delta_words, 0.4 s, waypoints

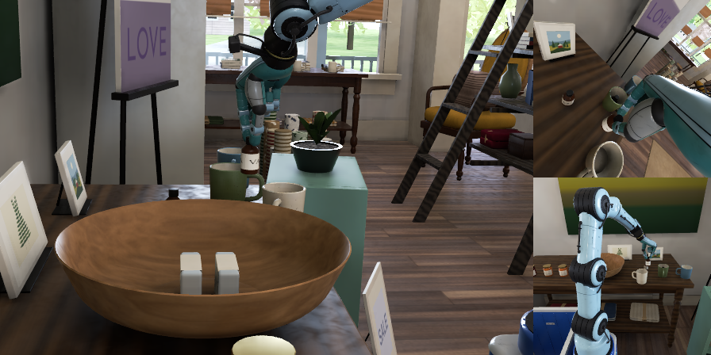R -21 225 1285, -1 100 1, -38 -1 92, 5, tips 18 39 148, 19 70 149, 8 54 74, -12 51 66, -26 50 60. Camera 404, 1 23 97, 100 -4 0

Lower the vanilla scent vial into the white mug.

R right 67 down 4 near 42 tipright 1 close 5t501514496i502487496m500499501r500500500l501499501
